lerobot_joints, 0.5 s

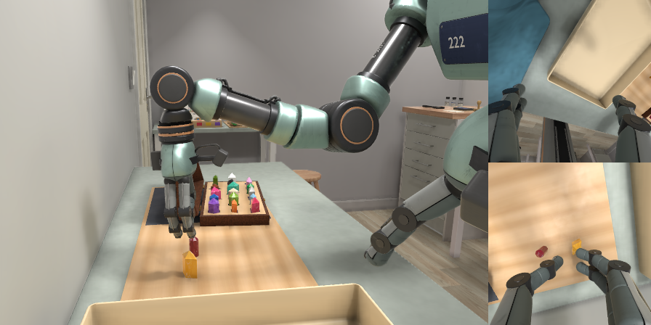R joints 31 -11 77 -8 -112 -73, 554 -149 96, -7 3 -100, 24 97 1, 19, tips 0 -18 146, 12 17 147, -12 17 146. L joints 0 48 130 68 -107 157, 364 283 189, 0 -26 -97, 50 -84 23, 126, tips 0 75 145, 12 -74 147, -12 -74 147. Torso joints 763. Base. Camera 566 505 348, -17 -96 -21, -99 17 0
{"right_j1.pos": 31.4, "right_j2.pos": -10.9, "right_j3.pos": 76.9, "right_j4.pos": -7.7, "right_j5.pos": -112.3, "right_j6.pos": -72.6, "right_grip.pos": 15, "right_thumb_x.pos": 0.0, "right_thumb_y.pos": -18.3, "right_thumb_z.pos": 145.9, "right_index_x.pos": 11.5, "right_index_y.pos": 17.5, "right_index_z.pos": 147.1, "right_middle_x.pos": -11.5, "right_middle_y.pos": 17.3, "right_middle_z.pos": 146.4, "left_j1.pos": -0.1, "left_j2.pos": 47.6, "left_j3.pos": 129.9, "left_j4.pos": 68.3, "left_j5.pos": -107.1, "left_j6.pos": 156.5, "left_grip.pos": 100, "left_thumb_x.pos": 0.0, "left_thumb_y.pos": 75.1, "left_thumb_z.pos": 145.4, "left_index_x.pos": 11.5, "left_index_y.pos": -74.1, "left_index_z.pos": 146.5, "left_middle_x.pos": -11.5, "left_middle_y.pos": -74.1, "left_middle_z.pos": 146.5, "t1.pos": 762.6, "forward.pos": 0.0, "left.pos": 0.0, "turn_left.pos": 0.0}

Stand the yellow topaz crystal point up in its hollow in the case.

{"right_j1.pos": 32.4, "right_j2.pos": -12.5, "right_j3.pos": 71.2, "right_j4.pos": -7.9, "right_j5.pos": -111.1, "right_j6.pos": -70.4, "right_grip.pos": 15, "right_thumb_x.pos": 0.0, "right_thumb_y.pos": -17.9, "right_thumb_z.pos": 145.9, "right_index_x.pos": 11.5, "right_index_y.pos": 17.6, "right_index_z.pos": 147.1, "right_middle_x.pos": -11.5, "right_middle_y.pos": 17.4, "right_middle_z.pos": 146.3, "left_j1.pos": -0.1, "left_j2.pos": 47.7, "left_j3.pos": 129.9, "left_j4.pos": 68.4, "left_j5.pos": -106.9, "left_j6.pos": 156.5, "left_grip.pos": 100, "left_thumb_x.pos": 0.0, "left_thumb_y.pos": 75.2, "left_thumb_z.pos": 145.4, "left_index_x.pos": 11.5, "left_index_y.pos": -74.1, "left_index_z.pos": 146.5, "left_middle_x.pos": -11.5, "left_middle_y.pos": -74.1, "left_middle_z.pos": 146.5, "t1.pos": 762.6, "forward.pos": 0.0, "left.pos": -0.1, "turn_left.pos": 0.0}
